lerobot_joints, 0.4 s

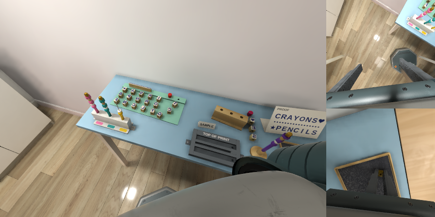R joints 105 139 -110 68 -97 77 -98, -127 -859 21, 0 0 -100, -50 87 0, 16. L joints 116 77 -86 117 -70 113 -135, 423 456 390, 0 0 -100, 0 -100 0, 128. Torso joints 842. Base. Camera 120 -26 651, 57 -21 -80, -35 -94 0
{"right_j1.pos": 104.7, "right_j2.pos": 139.0, "right_j3.pos": -109.9, "right_j4.pos": 68.4, "right_j5.pos": -96.8, "right_j6.pos": 76.6, "right_j7.pos": -97.6, "right_grip.pos": 12, "left_j1.pos": 115.7, "left_j2.pos": 77.0, "left_j3.pos": -85.6, "left_j4.pos": 117.5, "left_j5.pos": -70.1, "left_j6.pos": 113.1, "left_j7.pos": -135.2, "left_grip.pos": 100, "t1.pos": 842.1, "forward.pos": 0.0, "left.pos": 0.0, "turn_left.pos": 0.0}

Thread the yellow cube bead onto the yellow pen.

{"right_j1.pos": 98.8, "right_j2.pos": 140.1, "right_j3.pos": -104.5, "right_j4.pos": 75.9, "right_j5.pos": -94.6, "right_j6.pos": 79.7, "right_j7.pos": -93.2, "right_grip.pos": 8, "left_j1.pos": 115.7, "left_j2.pos": 77.1, "left_j3.pos": -85.6, "left_j4.pos": 117.4, "left_j5.pos": -70.1, "left_j6.pos": 113.1, "left_j7.pos": -135.2, "left_grip.pos": 100, "t1.pos": 841.9, "forward.pos": 0.0, "left.pos": -0.1, "turn_left.pos": 0.0}
